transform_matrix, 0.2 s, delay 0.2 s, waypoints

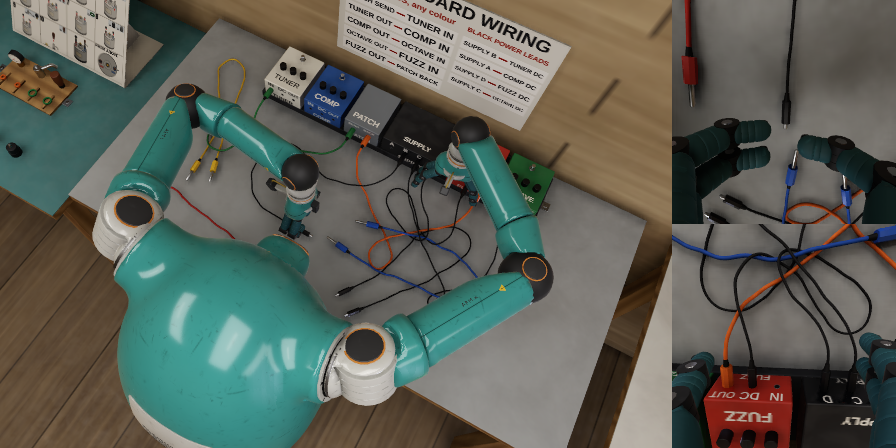R 536 -207 933, 0 -1 -100, -11 99 -1, 124, tips 0 -70 147, 12 71 147, -12 71 147. L 310 50 899, 1 1 -100, 100 -2 1, 20, tips 0 19 130, 12 -18 131, -12 -18 131. Base. Camera -135 -241 2087, 37 17 -91, 49 -87 4
right matrix: -0.994 -0.108 0.000 0.536 -0.108 0.994 -0.008 -0.207 0.000 -0.008 -1.000 0.933; gripper: 0.124; thumb: 0.000 -0.070 0.147; index: 0.012 0.071 0.147; middle: -0.012 0.071 0.147
left matrix: 0.021 1.000 0.007 0.310 1.000 -0.021 0.011 0.050 0.011 0.007 -1.000 0.899; gripper: 0.020; thumb: 0.000 0.019 0.130; index: 0.012 -0.018 0.131; middle: -0.012 -0.018 0.131
base: 0.000 0.000 0.000

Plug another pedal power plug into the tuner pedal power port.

right matrix: -0.994 -0.108 0.000 0.537 -0.108 0.994 -0.008 -0.207 0.000 -0.008 -1.000 0.932; gripper: 0.126; thumb: 0.000 -0.075 0.146; index: 0.012 0.074 0.147; middle: -0.012 0.074 0.147
left index: 0.012 -0.018 0.130
